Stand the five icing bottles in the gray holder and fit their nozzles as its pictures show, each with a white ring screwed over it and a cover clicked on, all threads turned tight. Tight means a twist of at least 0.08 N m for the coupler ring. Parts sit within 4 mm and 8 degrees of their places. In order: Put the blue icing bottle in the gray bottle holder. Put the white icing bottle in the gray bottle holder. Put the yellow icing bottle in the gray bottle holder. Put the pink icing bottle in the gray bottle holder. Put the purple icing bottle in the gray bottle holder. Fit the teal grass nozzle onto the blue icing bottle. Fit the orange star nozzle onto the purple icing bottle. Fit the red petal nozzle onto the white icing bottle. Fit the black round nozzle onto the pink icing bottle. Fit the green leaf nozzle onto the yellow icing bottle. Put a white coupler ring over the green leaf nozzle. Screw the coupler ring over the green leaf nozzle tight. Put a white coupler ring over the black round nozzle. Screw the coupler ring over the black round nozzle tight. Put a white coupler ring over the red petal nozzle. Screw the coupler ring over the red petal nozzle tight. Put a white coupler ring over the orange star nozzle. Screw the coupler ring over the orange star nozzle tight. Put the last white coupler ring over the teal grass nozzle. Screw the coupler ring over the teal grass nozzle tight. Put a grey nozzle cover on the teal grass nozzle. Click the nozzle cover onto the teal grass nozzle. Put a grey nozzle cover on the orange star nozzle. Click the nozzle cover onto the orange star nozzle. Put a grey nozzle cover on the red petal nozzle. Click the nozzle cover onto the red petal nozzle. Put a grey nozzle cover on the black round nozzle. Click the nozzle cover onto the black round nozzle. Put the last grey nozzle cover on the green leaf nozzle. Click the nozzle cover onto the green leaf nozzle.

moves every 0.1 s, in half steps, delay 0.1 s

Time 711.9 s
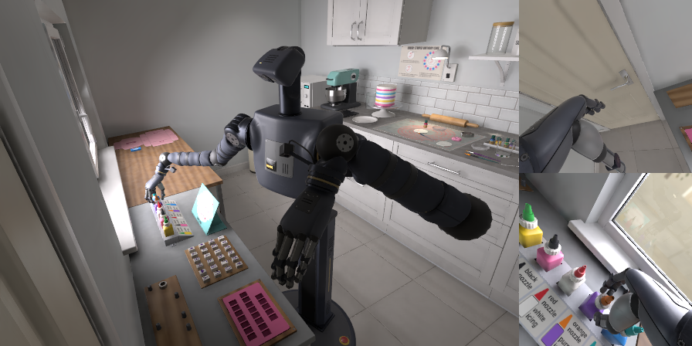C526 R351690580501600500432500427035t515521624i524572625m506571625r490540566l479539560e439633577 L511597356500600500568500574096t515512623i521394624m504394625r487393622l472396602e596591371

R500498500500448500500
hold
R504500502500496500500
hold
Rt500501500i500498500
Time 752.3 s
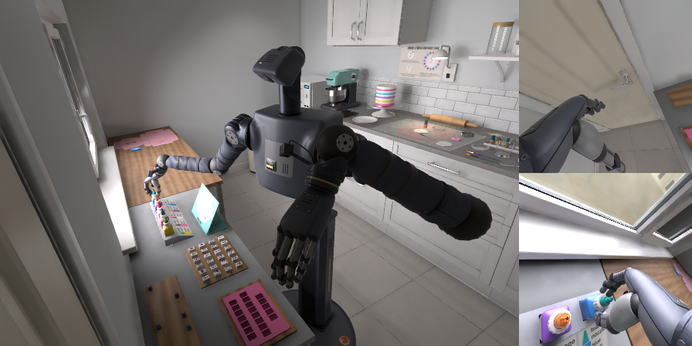C526 R342690597501600500403501523035t515522624i524572625m506572625r490540563l478540556e442641572 L511597356500600500568500574096t515512623i521394624m504394625r487393622l472396602e596591371

R499500502500418500500r500500502
R497500501498428499500
R498498499497458501500l500500501
hold
Rl501499501
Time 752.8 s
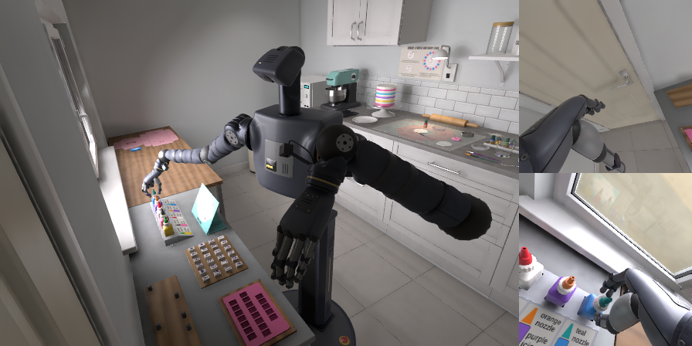C526 R341690597500600500409500458035t515522624i524572625m506572625r490540566l478540558e431629575 L511597356500600500568500574096t515512623i521394624m504394625r487393622l472396602e596591371

hold
hold
hold
R499502502
hold
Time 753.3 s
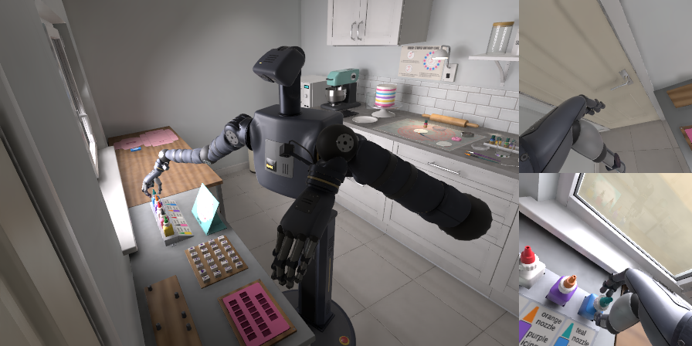C526 R342690597500600500409500458035t515522624i524572625m506572625r490540566l479539559e431629575 L511597356500600500568500574096t515512623i521394624m504394625r487393622l472396602e596591371

hold
Rt500501500i500498500m500498500
R500500500502502501500t500505500i500495500m500495500
Rm500495500
R503502499500504500500t500504500i500495500m500495500
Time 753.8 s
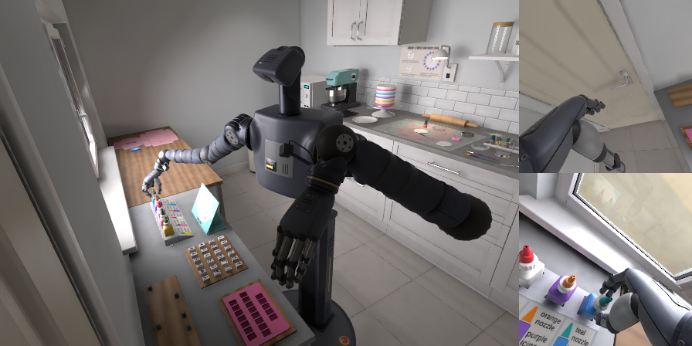C526 R342690598500600500409500459029t515524624i524569625m506569625r490540566l479539559e431629575 L511597356500600500568500574096t515512623i521394624m504394625r487393622l472396602e596591371

R501500498498510499500t500504500
R500500500500520500500t501511497i499494498m500495498r500500499l500500499
R500500500500546500500t502523492i498489496m500490495r500500497l500500498
R503500499500572500500t503528489i498486495m500488494l501500497
R501500498500582500500t503524491i498488496m499489495r500500497
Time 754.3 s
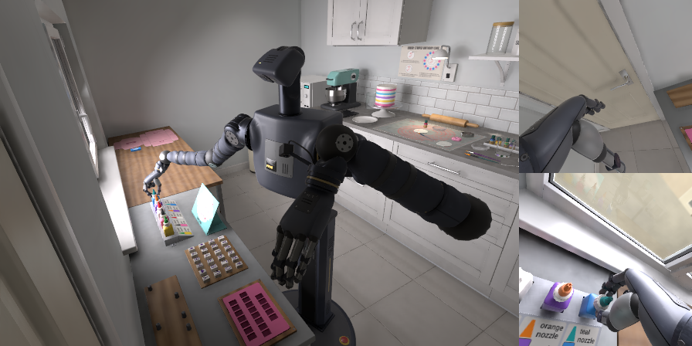C526 R342690597500600500401500485022t515528624i524566625m506565625r490540564l479539558e437634575 L511597356500600500568500574096t515512623i521394624m504394625r487393622l472396602e596591371

R499500497500584500500t503524492i498486496m499488496r500500497l501501497
R499500497500588500500t503523492i498487496r500500497e502536461
R498500499500596500500t503522493i498487497m500489496r500500497l500500498
R498500499500604500500t503518495i498490498m500492497r500500497l500500498
R498500499500608500500t503516495m500493497l500500498
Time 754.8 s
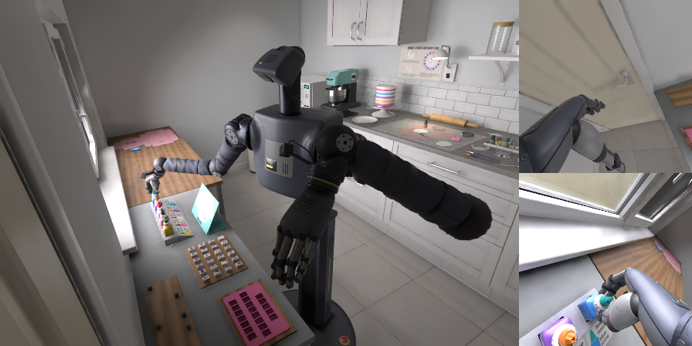C526 R342690597500600500424500565021t515528624i524566625m506564625r490540560l479540554e441643568 L511597356500600500568500574096t515512623i521394624m504394625r487393622l472396602e596591371

R500500500501604498500t502514496i498492498m500494498r500501498l500501498
R500500500501594498500t502512497i499493498m500495498
R501500498501572498500r499501498l500501499
R503500499499536497500r499501499l500501499
Rt502513497
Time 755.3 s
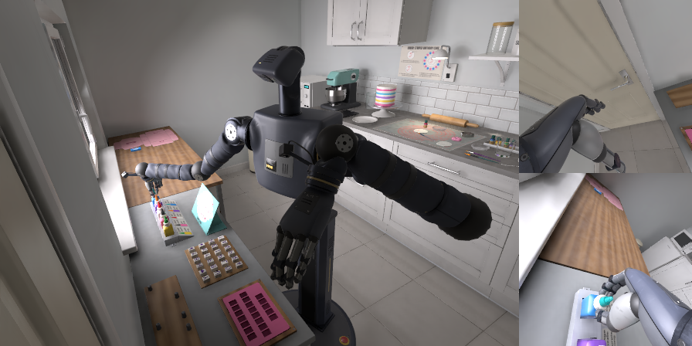C526 R341690597500600500495499600023t515527624i524565625m506564625r490541557l479541552e423640553 L511597355500600500568500574096t515512623i521394624m504394625r487393622l472396602e596591371

R502500501500502500500t502514496r500502499l500501499
hold
hold
Rt502515496i499492498m500494498
Rt502516496
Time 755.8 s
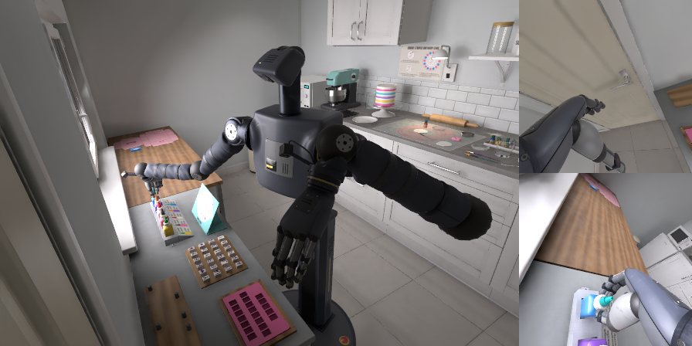C526 R342690597500600500496500600022t515528624i524566625m506565625r490543556l478542551e422639553 L511597356500600500568500574096t515512623i521394624m504394625r487393622l472396602e596591371

R501498498i498491497
hold
hold
Rt502513497i499493498m500495498
R500498500500496500500t501505499i500497499m500498499
R500498500500492500500t500499500i500501500m500501500
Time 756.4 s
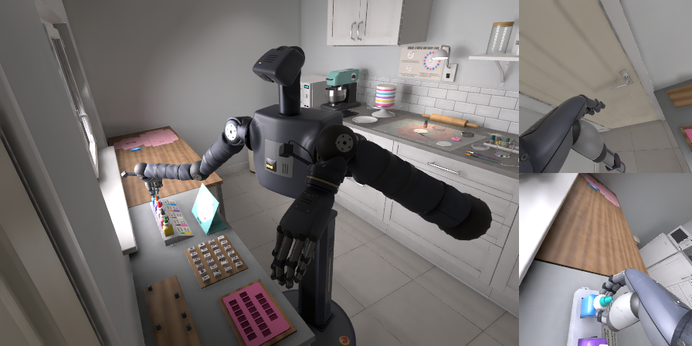C526 R342690597500600500496500600023t515528624i523566625m506565625r490543556l478542551e422639553 L511597356500600500568500574096t515512623i521394624m504394625r487393622l472396602e596591371

R500498500500484500500t500498500i500502500m500502500
R500500500498456499500t500497500i500503500m500503500
R500500500498426499500t500496500i500504500m500504500e565526546
R502500501500406500500m500505500r500500503l500499503
R504500502500396500500r500499504
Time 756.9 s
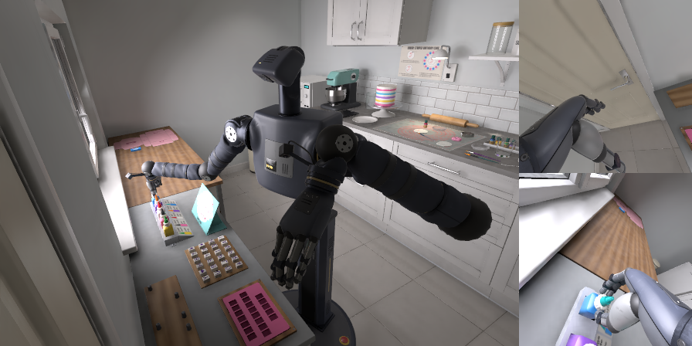C526 R341690597501600500454500589031t515524624i524570625m506569625r490543556l478542551e430643558 L511597355500600500568500574096t515512623i521394624m504394625r487393622l472396602e596591371

R501500503499396502500l501498506
R499500502499398502500r500498506l500499503
R499498502499406502500r500500504l500500503
R499498502497412501500l500500502
R500500500498416499500r500500502
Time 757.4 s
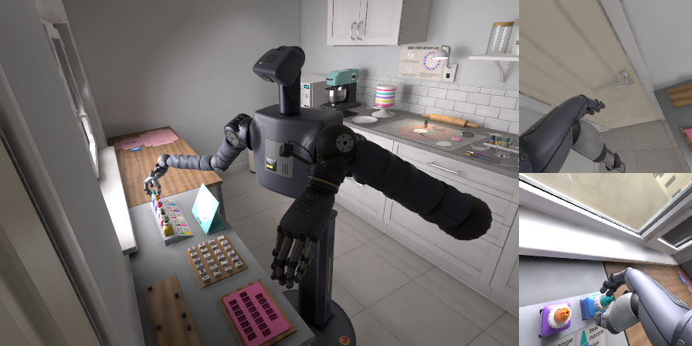C526 R342690597501600501401501515035t515522624i524572625m506572625r490541563l478540557e443640574 L511597356500600500568500574096t515512623i521394624m504394625r487393622l472396602e596591371

R497500501500418500500r500499502
R498500499499428502500l500500501
R500498500499458502500r500499501
hold
R502498501500498500500l501499501
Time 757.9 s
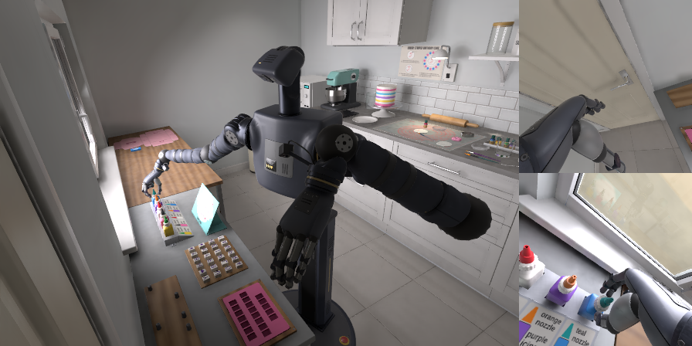C526 R341690597500600500409500458035t515522624i524572625m506572625r490540566l478540558e432629576 L511597356500600500568500574096t515512623i521394624m504394625r487393622l472396602e596591371

hold
R500500500
Rt500505500i500495500m500495500
R500502500500502500500
Ri500495500
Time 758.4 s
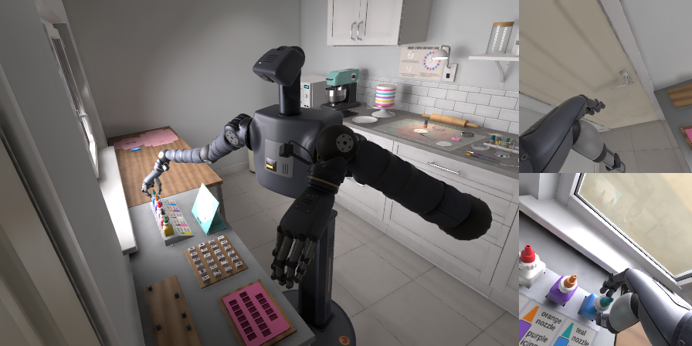C526 R342690597500600500409500458030t515524624i524569625m506570625r490540566l479539559e431628575 L511597356500600500568500574096t515512623i521394624m504394625r487393622l472396602e596591371

R499500502500504500500t500504500i500496500m500496500
R499500502500506500500t501509498i499496499m500496499
R500500500500510500500t502521493i499490497m500491496r500500497l500500498
R500500500500524500500t503530489i498486495m500487494
R500500500500550500500t503525491i498488496m500489495r500500497l501500497
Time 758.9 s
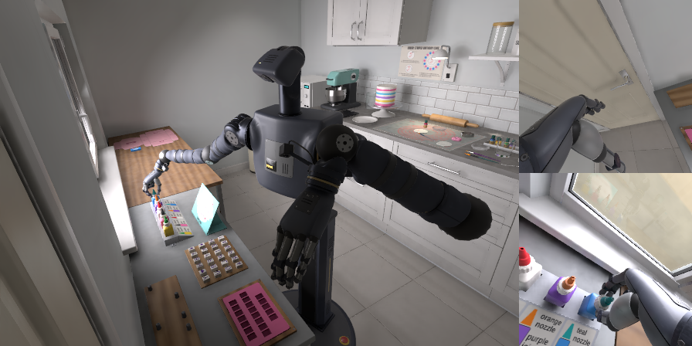C526 R342690597500600500406500465022t515529624i524565625m506566625r490540564l479539558e433630576 L511597356500600500568500574096t515512623i521394624m504394625r487393622l472396602e596591371

R500500500500570500500i498487496m500488496r500500497e547546492
R503500499500580500500t503522493i498488497r500500497l501501498e534552473
R501500498500584500500t503520494i498489497m500489497r500500497l500500498
R498502499500590500500t503517495i498490498m499491497r500500497l500500498
R498502499500598500500t503515496i499492498m499493497l500500498
